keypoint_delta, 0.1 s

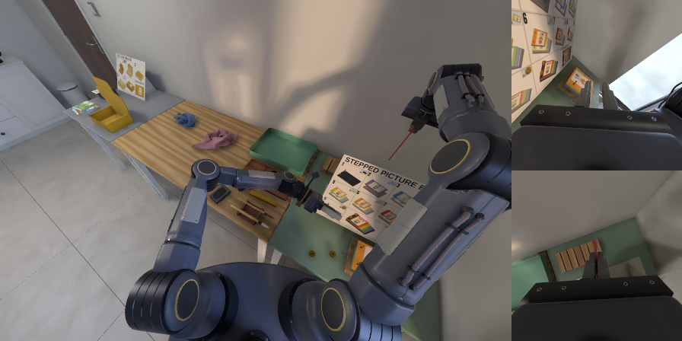R 569 374 507, 38 87 31, 66 -3 -75, 3. L 300 590 276, 81 14 -57, -36 -65 -67, 20. Base. Head 4 50. Camera 1518, 0 77 64, 100 0 0

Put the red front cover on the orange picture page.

R464464478518502472506501474 L488487519492493491502481495 B500500500
